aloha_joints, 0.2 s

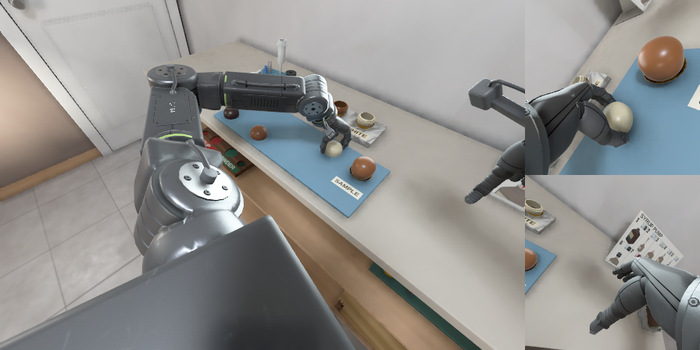R joints 138 5 -113 100 -83 67 -88, 468 74 206, 0 0 -100, 100 0 0, 81, tips 13 -10 103, 18 89 104, 3 90 105, -11 90 102, -24 88 86. L joints 56 85 -62 115 68 -52 28, 486 375 23, 0 0 -100, -99 12 0, 52, tips 12 -8 105, 20 -73 106, 5 -73 105, -8 -34 53, -18 -33 48. Torso joints 580. Base. Camera 89 70 445, 30 56 -77, 88 -47 0
[0.980, 1.484, -1.076, 2.001, 1.195, -0.910, 0.493, 0.65, 0.012, -0.008, 0.105, 0.020, -0.073, 0.106, 0.005, -0.073, 0.105, -0.008, -0.034, 0.053, -0.018, -0.033, 0.048, 2.400, 0.088, -1.965, 1.752, -1.446, 1.171, -1.540, 1.00, 0.013, -0.010, 0.103, 0.018, 0.089, 0.104, 0.003, 0.090, 0.105, -0.011, 0.090, 0.102, -0.024, 0.088, 0.086, 0.580, 0.000, 0.000, 0.000]

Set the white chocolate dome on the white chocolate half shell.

[1.029, 1.490, -1.029, 2.013, 1.253, -0.993, 0.474, 0.46, 0.013, -0.013, 0.105, 0.020, -0.069, 0.106, 0.005, -0.070, 0.105, -0.008, -0.034, 0.051, -0.017, -0.033, 0.046, 2.401, 0.090, -1.964, 1.754, -1.446, 1.171, -1.539, 1.00, 0.013, -0.010, 0.103, 0.018, 0.089, 0.104, 0.003, 0.090, 0.105, -0.011, 0.090, 0.102, -0.024, 0.088, 0.086, 0.580, 0.000, 0.000, 0.000]
